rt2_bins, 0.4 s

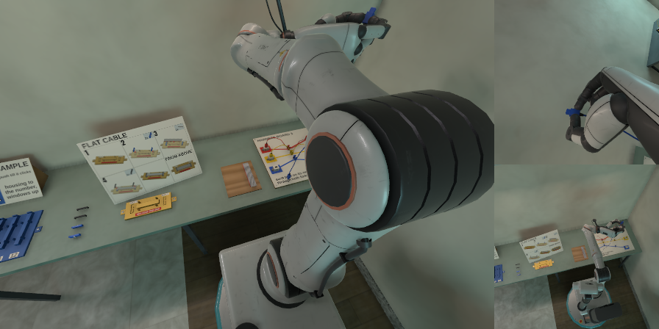R 447 -300 1453, 35 -93 10, -94 -35 0, 2, tips 25 49 154, 26 81 157, 9 64 88, -14 61 79, -31 59 72. Base. Camera 12 135 1580, 59 -18 -78, -29 -96 0

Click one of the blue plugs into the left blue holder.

0 127 141 130 129 127 136 255 128 127 129 128 129 129 128 128 128 128 128 128 128 128 128 128 128 128
